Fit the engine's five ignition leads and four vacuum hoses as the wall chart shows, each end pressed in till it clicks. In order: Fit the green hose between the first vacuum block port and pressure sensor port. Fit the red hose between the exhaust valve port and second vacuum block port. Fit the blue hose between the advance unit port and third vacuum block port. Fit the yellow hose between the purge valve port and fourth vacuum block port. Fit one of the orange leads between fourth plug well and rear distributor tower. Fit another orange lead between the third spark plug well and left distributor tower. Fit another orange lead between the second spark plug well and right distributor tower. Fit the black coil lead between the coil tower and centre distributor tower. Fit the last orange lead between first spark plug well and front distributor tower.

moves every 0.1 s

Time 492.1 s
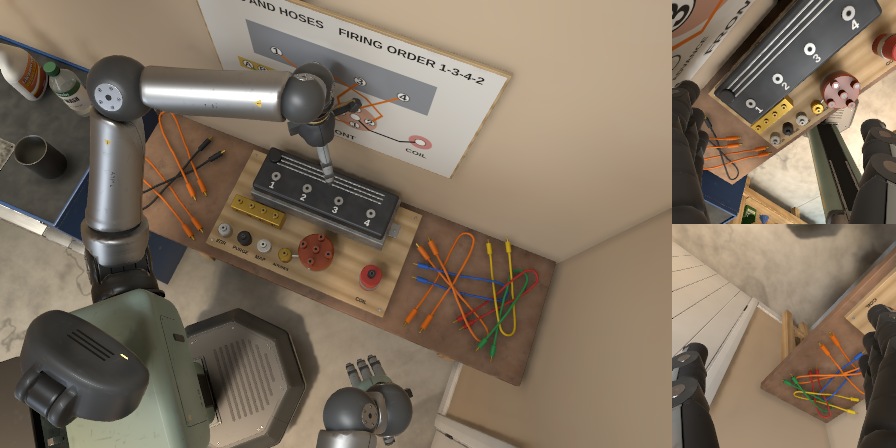C573 R517748235500600501467499594126t500425645i523574647m500574647r477574647e487665166 L489737364500600499533499406126t500576645i523426647m500426647r477426647e414665355

R499499499 L499499499
Li500498499r500498499
Li500490495r500490495
Li500486493r500486493
Li500480489r500480489
Li500484491r500484491
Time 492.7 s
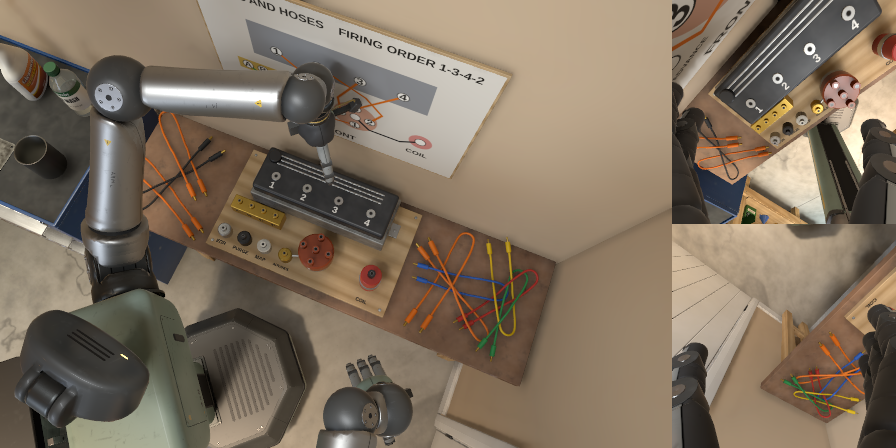C573 R517748235500600501467499594126t500425645i523574647m500574647r477574647e487665166 L489737364500600499533499406126t500576645i523413640m500426647r477413640e414665355

Li500487491r500487491
Li500490493r500491492
Li500488491
Li500488490
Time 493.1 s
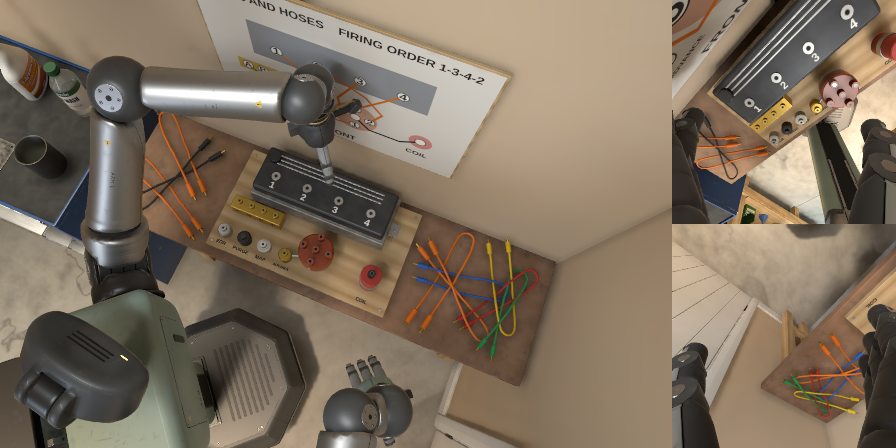C573 R517748235500600501467499594126t500425645i523574647m500574647r477574647e487665166 L489737363499600499533499406126t500576645i523409638m500426647r477400631e414665355

Ri500503499r500503499 Li500486489
Ri500511495r500511495 Li500485487r500499500
Ri500517491r500517491 Li500483485
Ri500519489r500519489
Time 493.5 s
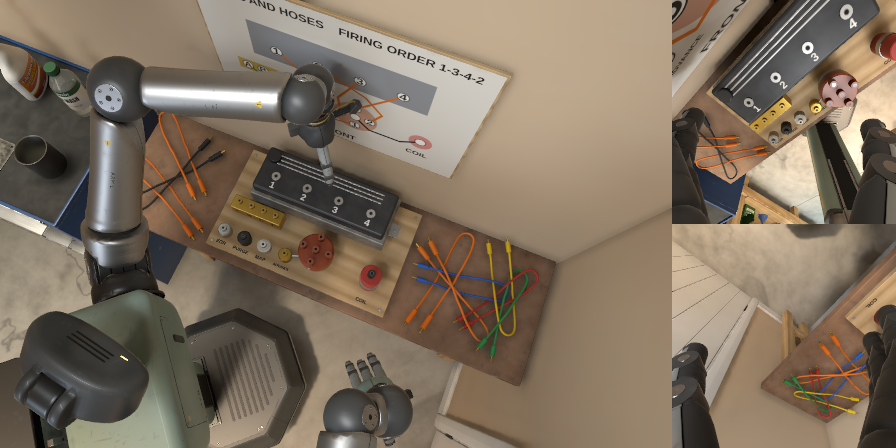C573 R517748235500600501467499594126t500425645i523582643m500574647r477582643e487665166 L489737363499600499533499406126t500576645i523407637m500426647r477397628e414665355

Ri500514491r500514491 Li500484485
Ri500512491r500512491 Li500483484
Ri500509493r500509493 Li500482483
Li500480480
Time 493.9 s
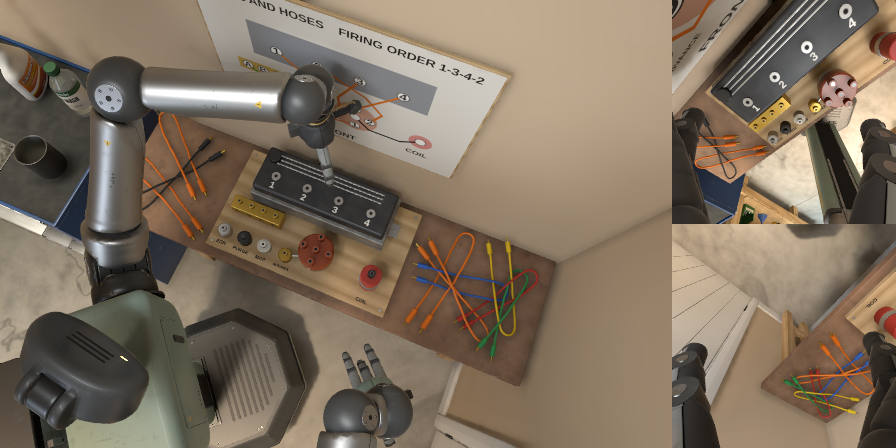C573 R517748235500600501467499594126t500424645i523598632m500574647r477598632e487665166 L489737362499600498533499406126t500576645i523406636m500426647r477397629e414665355

Ri500504497r500504497 Li500479479
R499497501t500504500m500496500 L499496504t500496500i500488489m500504500
R499492501t500507500m500493500 L498492504501501499500t500493500i500491492m500508500
R498491501t500510500m500490500 L498492504t500490500i500492493m500510500
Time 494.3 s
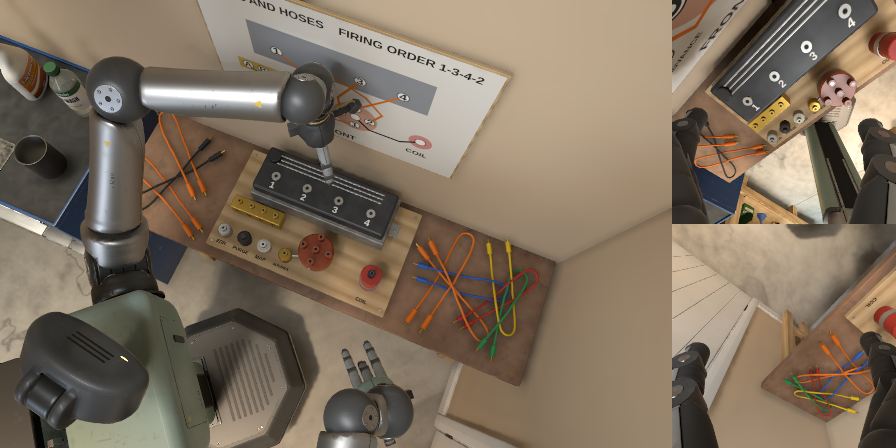C573 R517746235500600501467499595124t500428645i523603629m500570647r477603629e486665166 L489736363500600498533498406125t500572645i523406636m500430647r477398629e414665355

Rt500511500m500490500 L498495503502501499500t500489500m500510500
Rt500510500m500489500 Lt500491500m500510500
Rt500508500m500489500 Lt500492500m500511500
Rt500506499m500489499 Lt500494500m500511500
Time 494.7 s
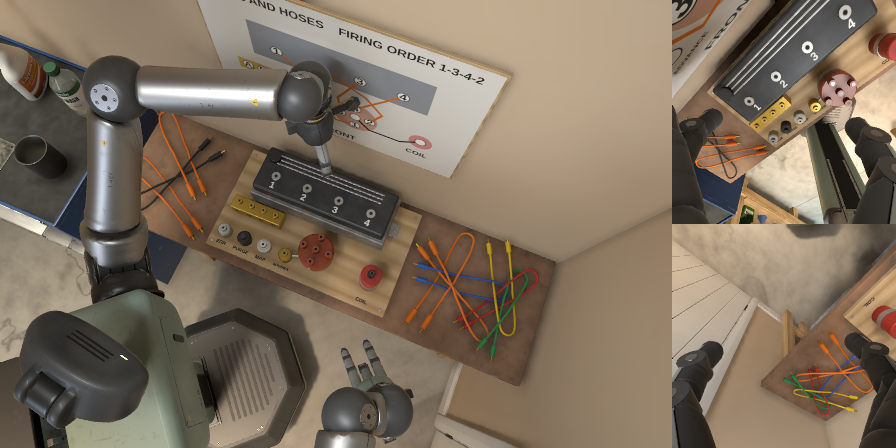C573 R517745235500600501467499594100t500439646i523603629m500557647r477603629e486665166 L488735363500600499533499406101t500561646i523407637m500443647r477398629e413664354

Rt500506499m500489499 Lt500494500m500511500
Rt500506500m500489500 Lt500494499m500511500
Rt500507500m500489500 Lt500493499m500511500
Rt500508500m500489500 Lt500492499m500511500
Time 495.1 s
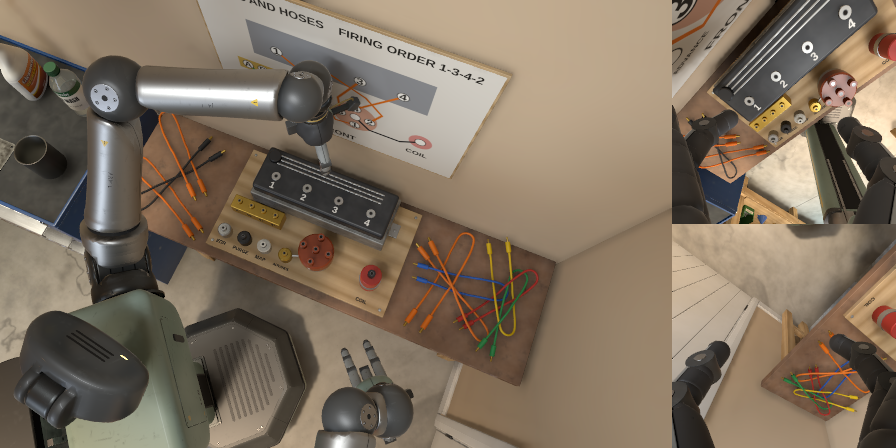C573 R517745235500600501467499594081t500445645i523603629m500544647r477603629e486665166 L488735363500600499533499406081t500554645i523407637m500455647r477398629e413664354

Rt500509500m500488500 Lt500491500m500512500
Rt500509499m500488500 Lt500491500m500512500
Rt500509500m500488500 Lt500491500m500512500
Rt500509500m500488500 Lt500491500m500512500
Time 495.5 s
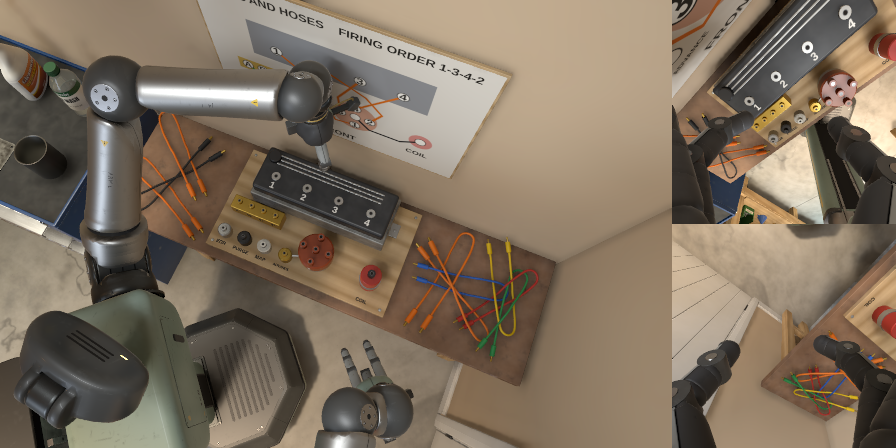C573 R517745235500600501467499594059t500454645i523603629m500531647r477603629e486665166 L488735363500600499533499406059t500545645i523407637m500469647r477398629e413664354

Rt500509500m500494500 Lt500491500m500506500 B500494501
Rt500510500m500495500 Lt500490500m500506500 B501483502
R499499497t500511500m500496500 Lt500489500m500504500 B501469504
Rt500512500 Lt500488500i500493494 B502456506
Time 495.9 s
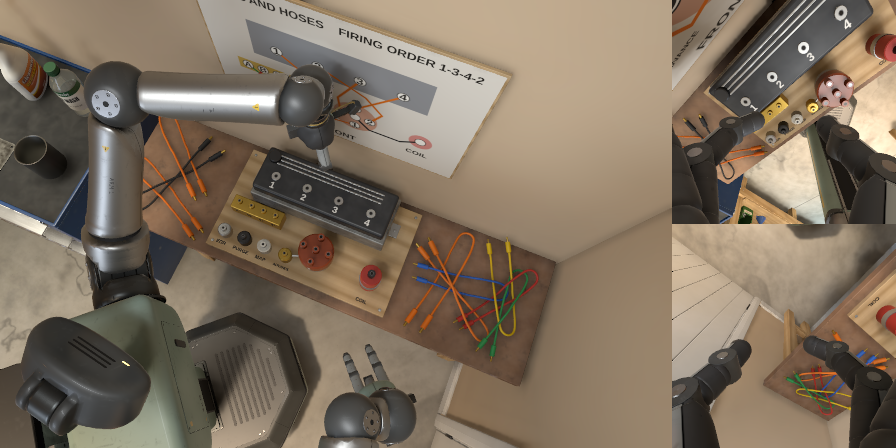C573 R519745231500600500467500594041t500464645i523603629m500523647r477603629e489665160 L490735360501600499534498406041t500535645i523401633m500477647r477398629e415664348

R501500493t500512500 Lt500488500 B503446508
Rt500508498i500499501m500488496r500499501 Lt500492498i500498498m500513496 B503440508
Rt500501500i500500499m500499500r500500499 L500499498t500499500i500499498m500501500 B502439508
Rt500502500i500500499m500502501r500500499 Lt500498500i500499499 B503440508
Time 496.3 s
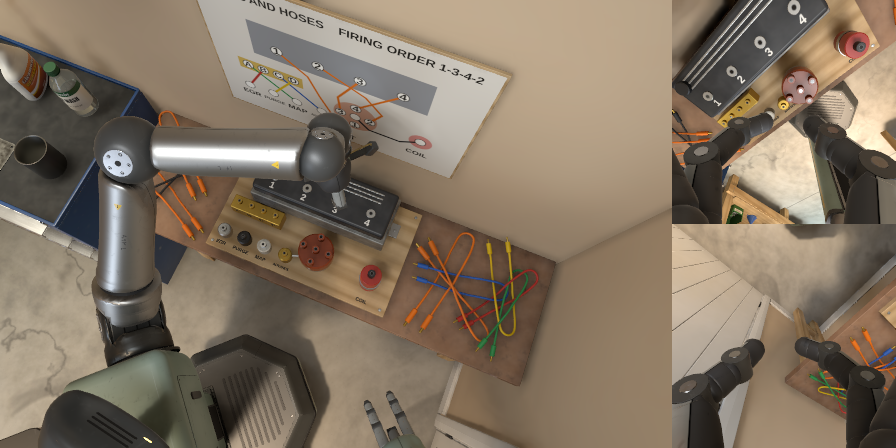C573 R529745209499600501465499594023t500475644i523602630m500515645r477602630e500665140 L497734336500600500535500406023t500525644i523399630m500485645r477398629e422664325

Rt500505499i500499500m500497499r500499500 Lt500497500 B503446508
Rt500519494i500498502m500476489r500498502 Lt500497500 B502455506
Rt500501500i500501500m500502500r500501500 B501466505
Rt500498501i500500501m500509503r500500501 Lm500499500 B501479503
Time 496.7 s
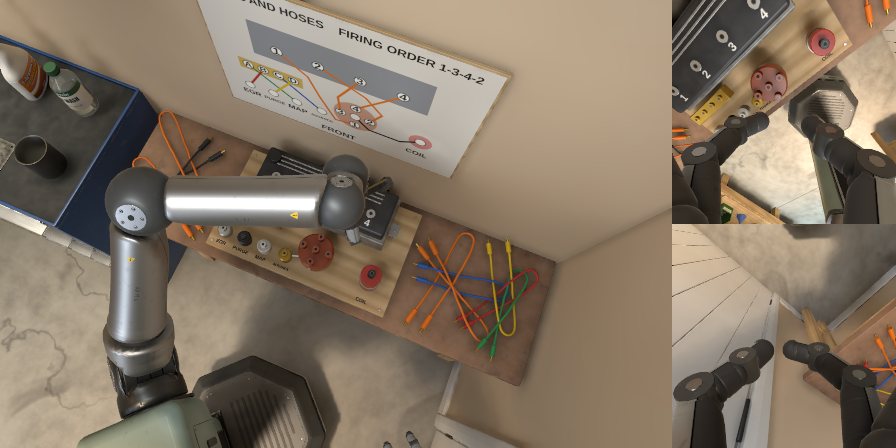C573 R538745193499600501463499593004t500484642i523601630m500505641r477601630e509665123 L503735319500600500537500407026t500524645i523397629m500480647r477398629e428664307

Ri500501499m500516506r500501499
hold
hold
hold
